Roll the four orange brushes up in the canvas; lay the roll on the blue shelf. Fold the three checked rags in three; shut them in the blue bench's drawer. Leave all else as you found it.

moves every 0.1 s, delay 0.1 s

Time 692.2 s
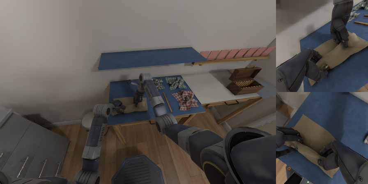C549 R494650351488571430477566571009t515534624i521558625m504557625r487565621l472555610e534614298 L466654342522598502502502400041t515481624i521425626m504425626r487425622l472422609e445633242 E491549

R500498501t500484500i500516500m500515500r500511500l501520500 L500499501r500490500
R500498501m500513500l501514499 L500499501
R500497501l501508499 L500499501
R500497501 L499499501
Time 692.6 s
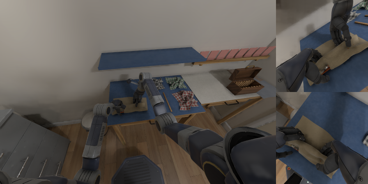C549 R494649352488571430477566571043t515518624i522576625m504575625r487577621l472577610e534613299 L466653343522598502502502400065t515493624i521413625m504413626r487412622l472410609e445632243 E491549

R500497501 L499499501
R500497502 L500500501
R500497502 L500500501
R500497501 L500499501
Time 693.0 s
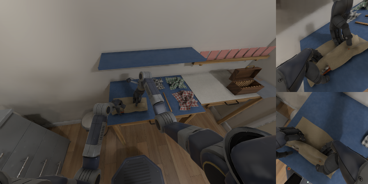C549 R494648353488571430477566571045t515517624i522576625m504577625r487577621l472580609e534613300 L466654343522598502502502400066t515494624i521413625m504413626r487412622l472410609e445632244 E491549

R500497501 L500498501
R499498502 L500499501
R499498503 L500500501
R499498504 L500499502
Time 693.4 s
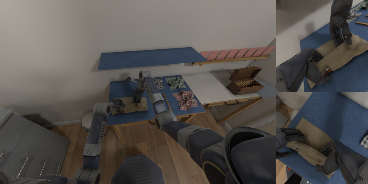C549 R493648355488570430477566571045t515517624i522576625m504577625r487577621l472580609e533611301 L466653344522598502502502400066t515494624i521413625m504413626r487412622l472410609e445632245 E491549

R500498504 L500498503
R500498504 L500499502
R500498504 L499499502
R499498504 L499498503
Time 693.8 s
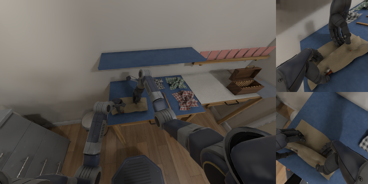C549 R493647357488571430477566571045t515517624i522576625m504577625r487577621l472580609e533609303 L466653346522598502502502400066t515494624i521413625m504413626r487412622l472410609e445632246 E491549

R499498504501500500500 L500498503
R500495503506500499500 L500499502
R502492502511500499500 L500498501
R502491500513500499500 L500495501
